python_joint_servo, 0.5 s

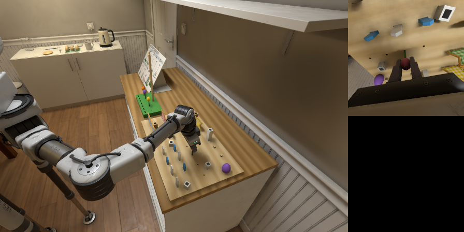R joints 58 92 -91 90 84 -76 34, 841 -123 892, 26 0 -97, 0 100 0, 21. Torso joints 621. Base. Camera 561 -578 1498, 29 73 -62, 93 -37 1
arm.servo_j([1.012, 1.608, -1.594, 1.579, 1.465, -1.328, 0.586])
arm.gripper.move(0.021)
torso.move(0.621)
base.move(0.000, 0.000, 0.000)

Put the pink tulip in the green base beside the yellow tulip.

arm.servo_j([0.967, 1.700, -1.518, 1.655, 1.535, -1.410, 0.706])
arm.gripper.move(0.019)
